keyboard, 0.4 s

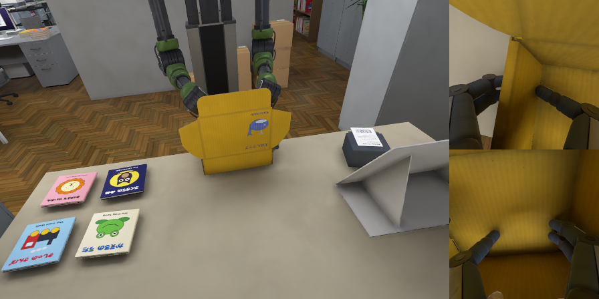R -55 577 756, -1 100 0, -99 -1 -15, 80, tips 0 -50 145, 12 48 146, -12 47 146. L 107 577 712, 22 87 -45, -97 13 -21, 32, tips 0 24 127, 12 -24 130, -12 -24 130. Base. Camera 595, -5 61 79, 100 8 0

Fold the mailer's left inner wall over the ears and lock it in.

R> middle 0 1 1 L> f1 w1 i1 x4 thumb 0 -1 1 index 0 1 0 middle 0 1 0
